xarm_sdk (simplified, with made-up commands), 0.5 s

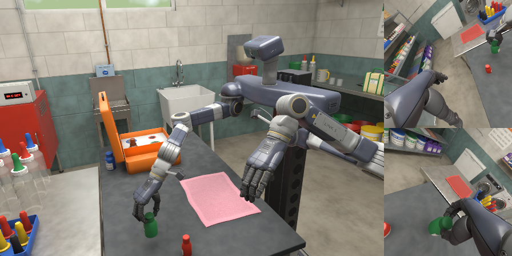R 659 107 129, 1 0 -100, 98 22 1, 27, tips 15 26 124, 24 68 125, 6 68 125, -10 42 56, -22 42 51. L 407 375 325, -3 0 -100, -98 -18 3, 96, tips 15 12 123, 21 -106 124, 4 -106 125, -13 -107 122, -28 -104 102. Base. Camera 835 834 741, -42 -83 -36, -89 46 -4
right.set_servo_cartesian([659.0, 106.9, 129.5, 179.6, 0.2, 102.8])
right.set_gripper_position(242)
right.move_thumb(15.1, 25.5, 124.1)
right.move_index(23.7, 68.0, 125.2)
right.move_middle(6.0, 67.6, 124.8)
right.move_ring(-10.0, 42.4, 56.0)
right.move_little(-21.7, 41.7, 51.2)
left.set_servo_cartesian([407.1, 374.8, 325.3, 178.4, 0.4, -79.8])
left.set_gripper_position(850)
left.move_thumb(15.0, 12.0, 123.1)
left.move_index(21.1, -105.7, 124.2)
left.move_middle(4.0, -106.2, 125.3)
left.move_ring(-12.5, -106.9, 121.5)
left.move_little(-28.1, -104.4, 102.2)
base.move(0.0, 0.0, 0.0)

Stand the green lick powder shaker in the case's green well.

right.set_servo_cartesian([621.3, 8.1, 185.5, 179.8, 0.2, 102.8])
right.set_gripper_position(110)
right.move_thumb(17.0, 44.5, 119.1)
right.move_index(22.5, 58.7, 122.8)
right.move_middle(5.7, 59.2, 121.8)
right.move_ring(-10.1, 42.9, 55.9)
right.move_little(-21.0, 41.2, 51.5)
left.set_servo_cartesian([407.0, 374.3, 325.8, 178.4, 0.4, -79.8])
base.move(-0.1, -0.1, 0.0)
